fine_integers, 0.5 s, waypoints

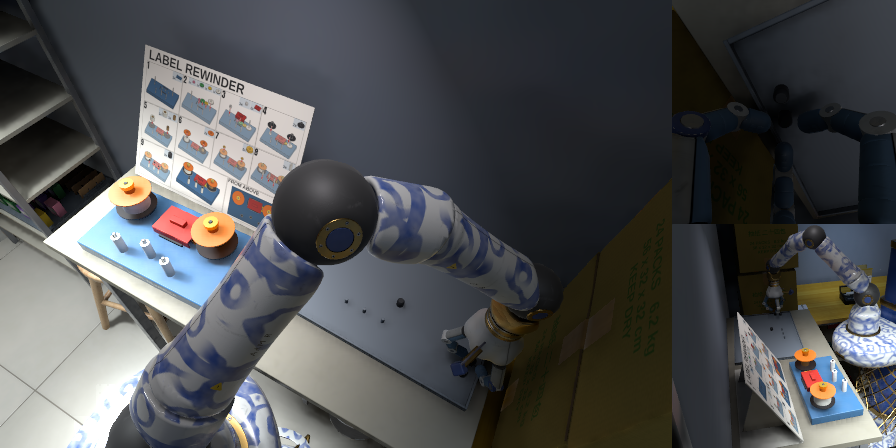R 284 -432 31, 0 -1 -100, 96 28 0, 28, tips 0 -22 133, 19 11 133, -19 11 133. Camera -12 -192 756, 61 5 -79, 12 -99 4
28366,-43171,3098,18831,25072,-64,2779,0,-2198,13292,1909,1116,13301,-1873,1076,13283

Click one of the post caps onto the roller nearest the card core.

28608,-43265,2220,18830,25071,-65,2789,0,-2183,13288,1903,1104,13308,-1862,1074,13289
